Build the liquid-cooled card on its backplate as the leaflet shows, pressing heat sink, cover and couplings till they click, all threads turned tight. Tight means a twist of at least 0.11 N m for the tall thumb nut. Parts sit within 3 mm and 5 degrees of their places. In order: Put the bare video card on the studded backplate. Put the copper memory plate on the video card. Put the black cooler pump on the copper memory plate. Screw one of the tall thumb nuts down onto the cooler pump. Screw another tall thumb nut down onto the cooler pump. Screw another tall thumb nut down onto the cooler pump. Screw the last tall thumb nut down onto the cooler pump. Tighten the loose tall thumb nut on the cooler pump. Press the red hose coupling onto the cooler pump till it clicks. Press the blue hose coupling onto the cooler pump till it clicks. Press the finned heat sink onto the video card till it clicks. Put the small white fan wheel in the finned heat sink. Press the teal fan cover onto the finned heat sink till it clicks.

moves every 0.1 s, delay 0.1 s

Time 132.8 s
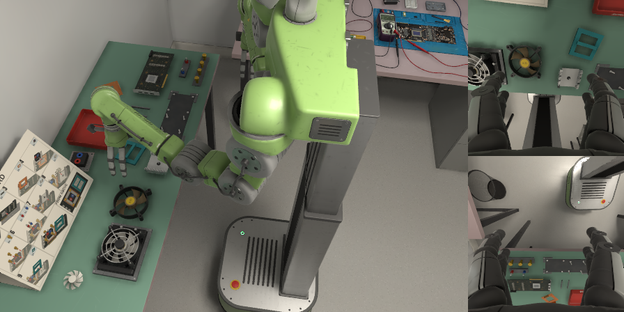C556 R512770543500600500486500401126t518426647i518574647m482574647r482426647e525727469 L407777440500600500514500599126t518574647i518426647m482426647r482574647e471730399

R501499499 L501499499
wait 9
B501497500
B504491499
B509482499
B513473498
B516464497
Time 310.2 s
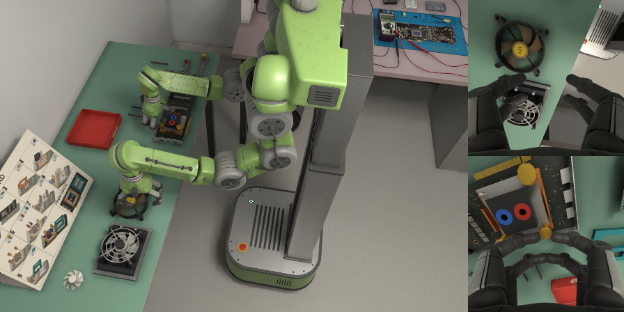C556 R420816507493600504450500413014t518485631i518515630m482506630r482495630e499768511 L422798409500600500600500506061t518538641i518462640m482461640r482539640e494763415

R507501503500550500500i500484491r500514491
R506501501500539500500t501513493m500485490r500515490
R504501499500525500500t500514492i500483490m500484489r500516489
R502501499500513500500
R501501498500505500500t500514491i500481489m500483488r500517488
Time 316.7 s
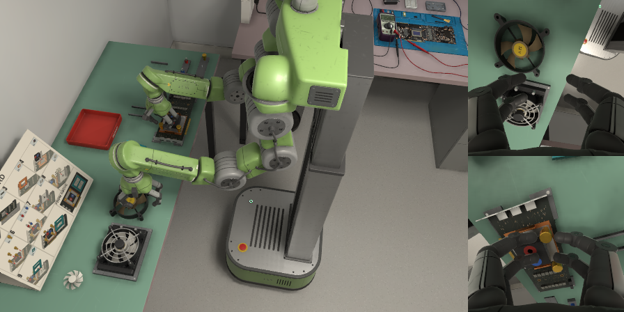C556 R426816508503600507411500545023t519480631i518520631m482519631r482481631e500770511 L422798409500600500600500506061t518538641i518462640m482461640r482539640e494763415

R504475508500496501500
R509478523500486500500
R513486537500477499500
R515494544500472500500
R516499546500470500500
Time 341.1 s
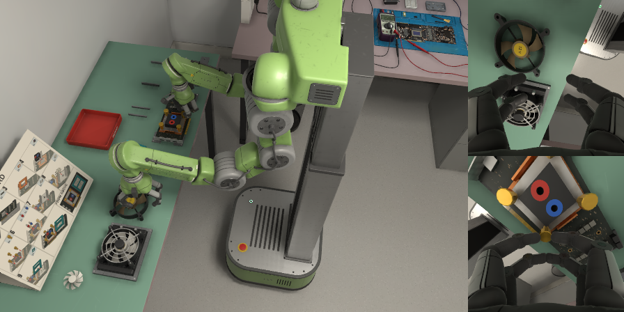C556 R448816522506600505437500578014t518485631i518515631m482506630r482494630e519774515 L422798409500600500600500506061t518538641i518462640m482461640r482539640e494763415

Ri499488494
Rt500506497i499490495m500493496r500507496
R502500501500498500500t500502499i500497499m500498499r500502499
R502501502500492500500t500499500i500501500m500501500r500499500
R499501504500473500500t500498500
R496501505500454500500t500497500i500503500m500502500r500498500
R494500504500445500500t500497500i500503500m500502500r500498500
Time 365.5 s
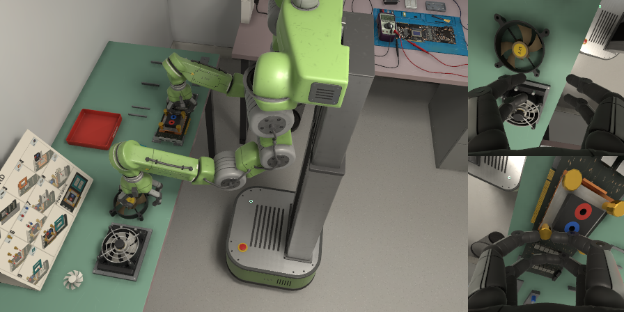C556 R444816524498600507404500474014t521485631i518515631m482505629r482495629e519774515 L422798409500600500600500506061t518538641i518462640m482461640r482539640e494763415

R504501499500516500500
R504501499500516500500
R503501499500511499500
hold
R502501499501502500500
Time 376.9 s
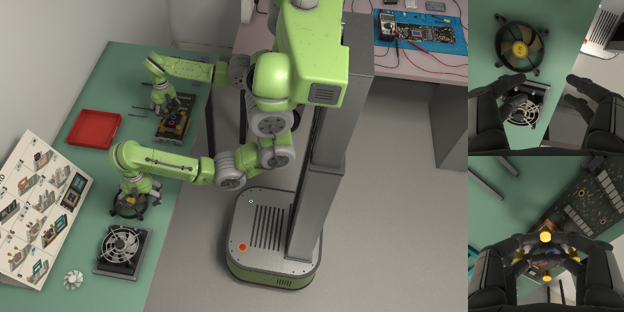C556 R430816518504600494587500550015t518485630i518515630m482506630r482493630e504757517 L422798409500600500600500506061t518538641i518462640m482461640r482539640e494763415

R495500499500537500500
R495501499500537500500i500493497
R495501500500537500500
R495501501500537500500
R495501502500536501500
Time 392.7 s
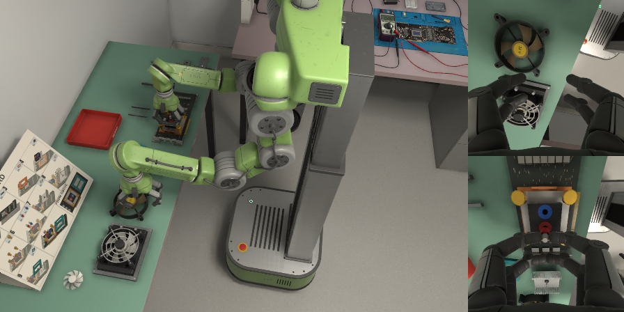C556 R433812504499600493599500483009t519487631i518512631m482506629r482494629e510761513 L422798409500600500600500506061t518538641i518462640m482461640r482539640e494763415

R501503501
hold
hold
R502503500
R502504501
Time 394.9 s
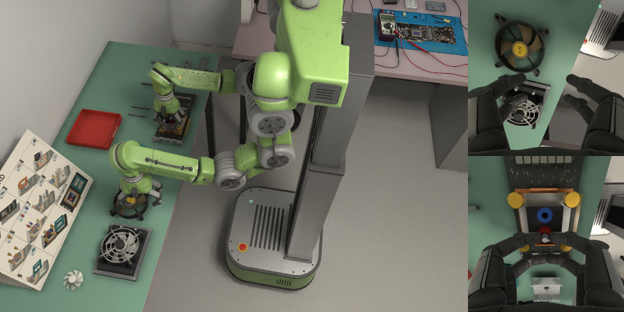C556 R434815504500600495599500483009t519487631i518512631m482506629r482495629e510762512 L422798409500600500600500506061t518538641i518462640m482461640r482539640e494763415

hold
Ri501486492r500508495
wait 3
R502503500501500500500t499509496i501486492m500491495
hold
R502503499501500500500
R502503499501500499500
hold
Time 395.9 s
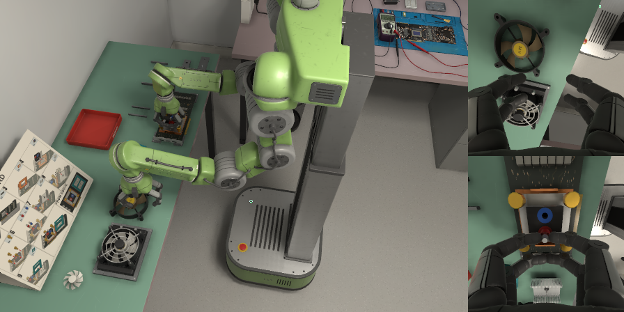C556 R434815504499600497599500483009t518487631i518512631m482506629r482495629e511762512 L422798409500600500600500506061t518538641i518462640m482461640r482539640e494763415

R502503500500500500500
hold
hold
R502502499
R501501499
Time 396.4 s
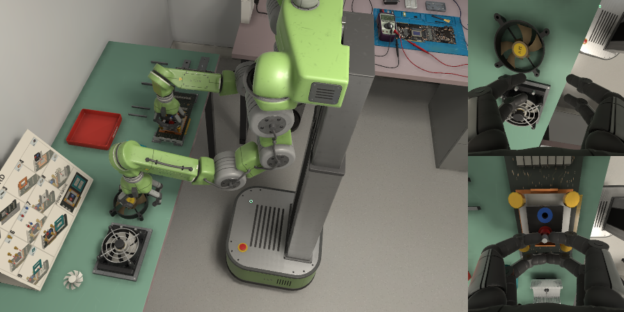C556 R434815504499600498599500483009t518487631i518512631m482506629r482495629e510762512 L422798409500600500600500506061t518538641i518462640m482461640r482539640e494763415

R501500499
R501499499
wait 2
Rt500504498i500493496m500496498r500504498
Rt500500499i500499500m500499500r500501500
Rt500499500i500501500m500501500r500499500
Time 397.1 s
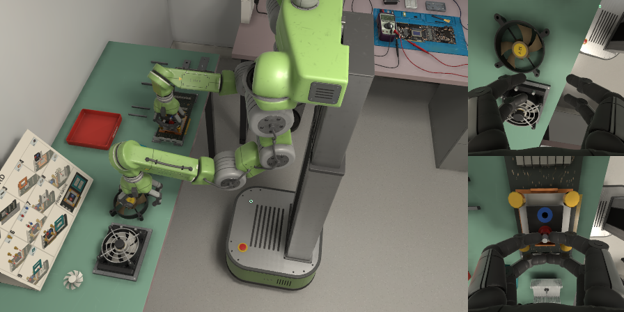C556 R434815504500600498599500483009t518487631i518512631m482506629r482494629e510762512 L422798409500600500600500506061t518538641i518462640m482461640r482539640e494763415

Rt500498500i500502500m500501500r500499500e498492500
R500499500t500497500i500503500m500502499r500498499
Rt500496500i500505500m500505500r500495500
Rm500509501r500492501
Rm500508501r500492501
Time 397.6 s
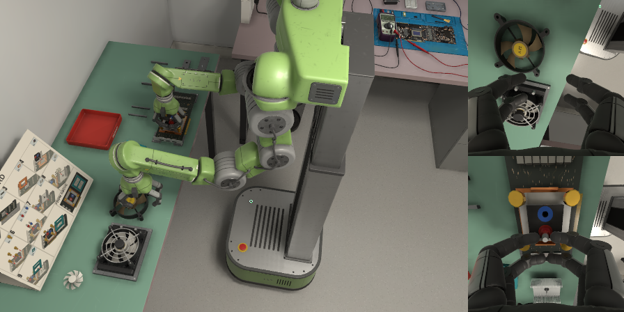C556 R433815504500600498599500483016t518483631i518515631m482510630r482490629e510761512 L422798409500600500600500506061t518538641i518462640m482461640r482539640e494763415

Rt501500500
hold
hold
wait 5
R501487500t500498499i500502499m500503500r500497500
R501475503500502500500
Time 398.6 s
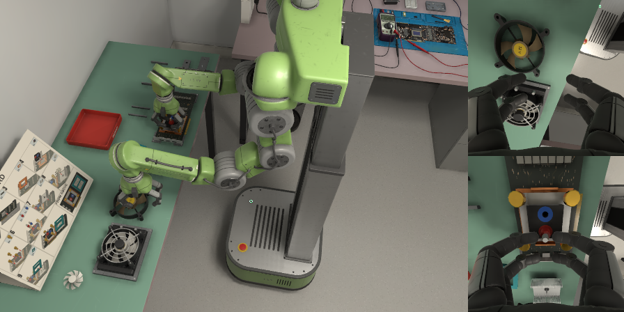C556 R433815504500600498599500483019t519483631i518517631m482516630r482484630e510761512 L422798409500600500600500506061t518538641i518462640m482461640r482539640e494763415

R501472514500510500500t500499500m500502500
R502476527499520500500i500501500
R502486537499527500500
R502495543500531500500
R502499544500533500500
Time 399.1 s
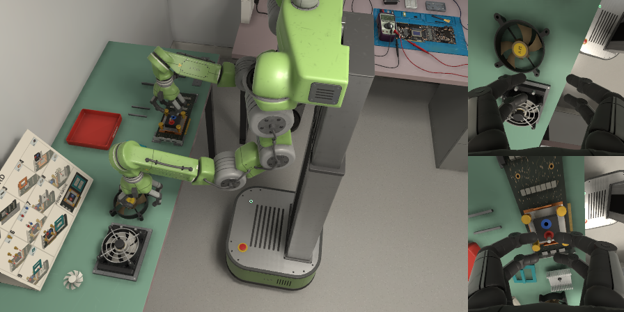C556 R434803514499600497590500457022t519481631i518519630m482519630r482481630e510757515 L422798409500600500600500506061t518538641i518462640m482461640r482539640e494763415

R502500543500533500500
R503500543500532500500
R503499543500532501500
R502500544500533501500
R502500543500533500500
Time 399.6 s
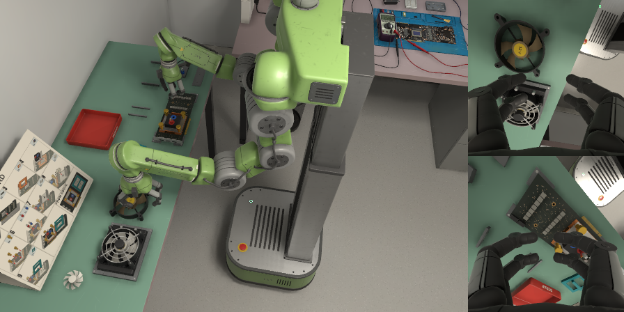C556 R435803538496600497548499412022t519481631i518519630m482519630r482481630e510759521 L422798409500600500600500506061t518538641i518462640m482461640r482539640e494763415

R502499543501532500500
R502499543501532501500
R502499543501532501500
R503499543501533501500
R503500543501533501500
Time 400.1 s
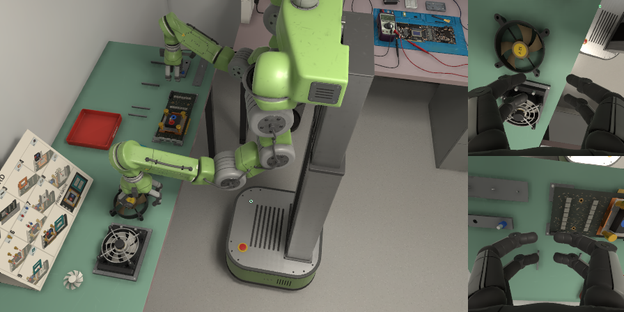C556 R435803562495600500487499401022t519481631i518519630m482519630r482481630e506760529 L422798409500600500600500506061t518538641i518462640m482461640r482539640e494763415

R502500543501532501500
R502501541501531500500
R502504537501528500500
R502513526501520501500
R502521514501512501500
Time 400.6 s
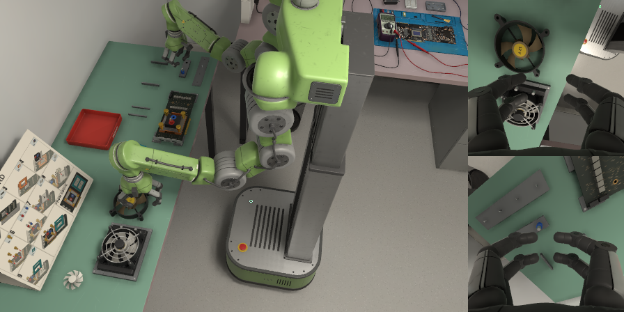C556 R436804584495600503437500422022t519481631i518519630m482519630r482481630e501758540 L422798409500600500600500506061t518538641i518462640m482461640r482539640e494763415

R501522505501505500500
R501518501
R501510499
R501504499
hold
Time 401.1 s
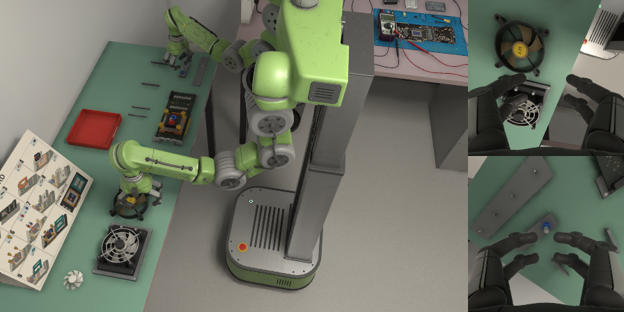C556 R436814590496600505426500433022t519481631i518519630m482519630r482481630e501760541 L422798409500600500600500506061t518538641i518462640m482461640r482539640e494763415

R501501499
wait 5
R501499499
hold
hold
R501505499
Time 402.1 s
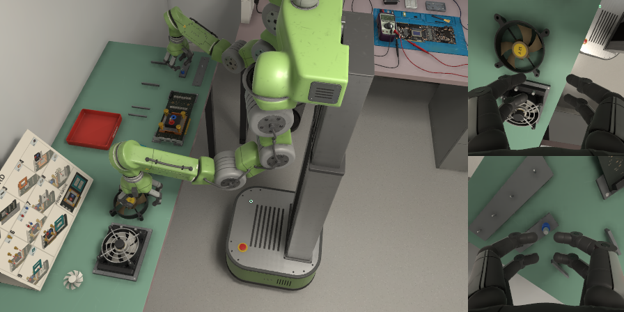C556 R436815589495600505426500433022t519481631i518519630m482519630r482481630e501761541 L422798409500600500600500506061t518538641i518462640m482461640r482539640e494763415

R501511499500501501500
R500512499
R500511499
R501507499
hold
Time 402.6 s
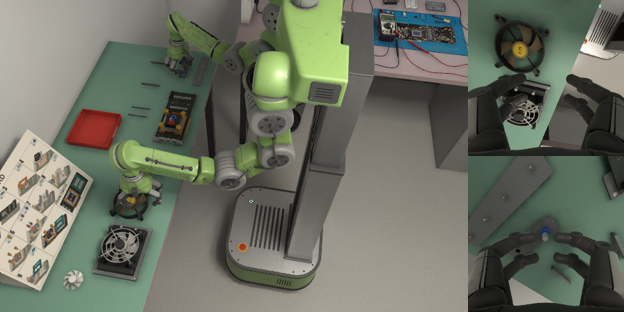C556 R436820589495600505425500433022t519481631i518519630m482519630r482481630e501762540 L422798409500600500600500506061t518538641i518462640m482461640r482539640e494763415

hold
hold
Rt500505500i500495500m500495500r500504500
hold
Rt500505500m500495500r500504500
R501499500t500503500i500495500m500495500r500504500
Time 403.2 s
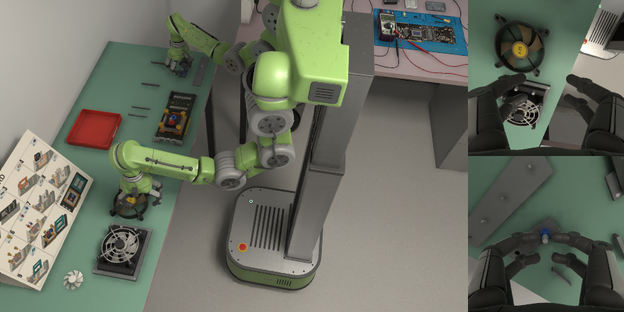C556 R436821589495600505425499433014t519485631i518515630m482515631r482484630e502762540 L422798409500600500600500506061t518538641i518462640m482461640r482539640e494763415

Rt500503500i500495500m500495500r500504500
Rt500503500i500495500m500495500r500504500
Rt500498500i500501500m500495500r500504501
Ri500500499m500495500r500504500
Rm500495500r500505500
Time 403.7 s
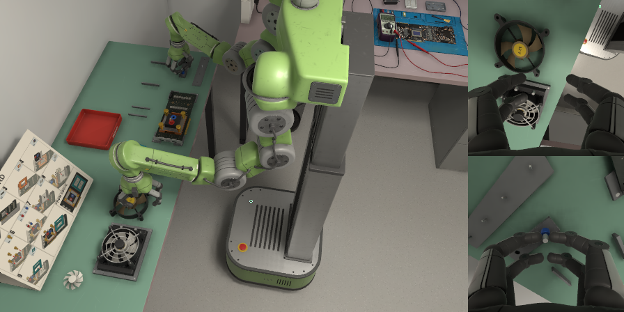C556 R436821589495600505425499433010t519487631i518512631m482508631r482489631e502762540 L422798409500600500600500506061t518538641i518462640m482461640r482539640e494763415

Rr500505500
Rr500505500
Rt500503499i500497499m500497498r500502498
Rt500506497i500493497m500493495r500506495
Rt500506500i500496500m500498499r500503499
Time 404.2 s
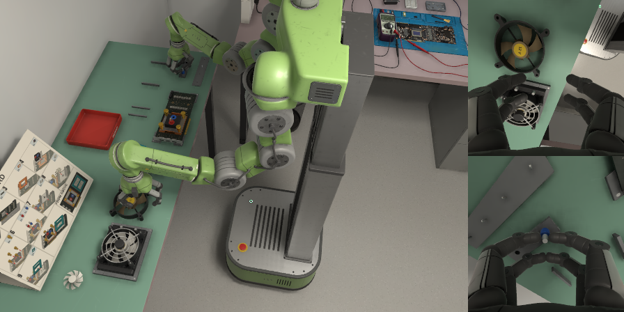C556 R436821589495600505425499433009t519486631i518512630m482506631r482493631e502762540 L422798409500600500600500506061t518538641i518462640m482461640r482539640e494763415

Rt500503499i500498499m500497499r500503499
Rt500505498i500494497m500493497r500507497
Rt500507495i500489493m500489493r500511493
hold
Rt499508495i500488493m500489493r500512493
hold
